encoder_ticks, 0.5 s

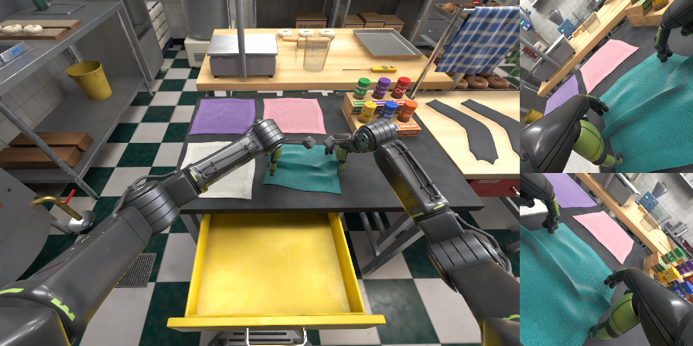R joints 40 30 -29 84 33 -72 15, 600 -248 874, -1 -1 -100, 99 13 -1, 82, tips 15 -2 125, 24 95 126, 7 95 126, -10 40 66, -21 40 60. L joints 58 2 -64 67 22 -74 51, 601 -45 874, 0 1 -100, -99 11 0, 80, tips 15 1 125, 24 -94 125, 6 -94 125, -10 -40 66, -21 -39 60. Torso joints 445. Base. Head 0 50. Camera 102 -2 1409, 64 0 -77, 0 -100 0
2498,2395,1713,3009,2423,1225,2223,82,15,-2,125,24,95,126,7,95,126,-10,40,66,-21,40,60,2712,2070,1324,2815,2302,1211,2632,80,15,1,125,24,-94,125,6,-94,125,-10,-40,66,-21,-39,60,445,0,0,2048,2048,2616

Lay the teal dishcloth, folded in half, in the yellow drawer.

2497,2394,1712,3013,2421,1223,2226,57,15,11,125,24,82,126,7,83,126,-10,40,66,-21,40,60,2721,2061,1328,2789,2310,1225,2615,43,15,-20,125,24,-76,125,6,-77,125,-10,-40,65,-22,-39,59,445,0,0,2048,2048,2616
